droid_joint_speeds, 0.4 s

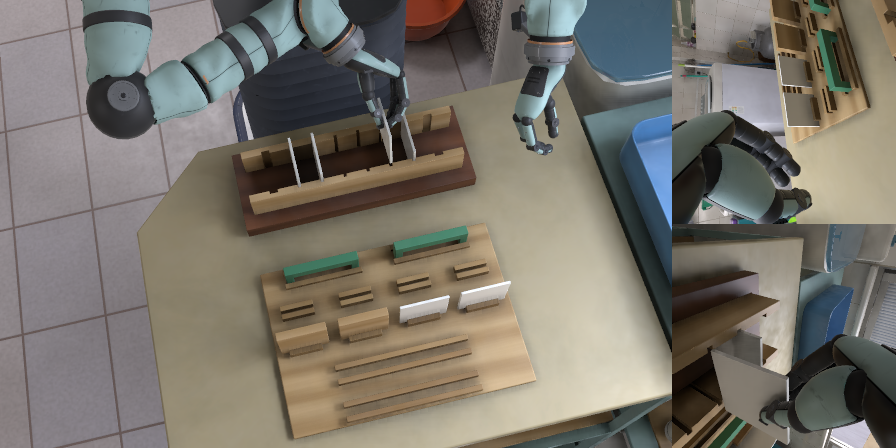R joints 75 29 -86 130 42 -92 40, 363 54 139, 75 -9 -66, -2 99 -17, 0, tips 13 34 106, 17 46 105, 4 44 104. L joints 63 86 -72 133 47 -56 42, 465 264 167, 41 34 -85, -64 77 0, 12, tips 13 -27 105, 17 -51 105, 4 -52 105. Torso joints 256. Base. Camera 974 -102 1232, -39 4 -92, 22 97 -5

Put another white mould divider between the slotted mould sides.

[-0.03, -0.02, -0.03, -0.01, -0.05, -0.03, 0.01, 1.00, 0.000, 0.000, 0.000, 0.000, 0.000, 0.000, 0.000, 0.000, 0.000, 0.00, 0.00, 0.00, 0.00, 0.00, 0.00, 0.00, 0.84, 0.000, 0.000, 0.000, 0.000, 0.000, 0.000, 0.000, 0.000, 0.000, 0.000, 0.000, 0.000, 0.000]
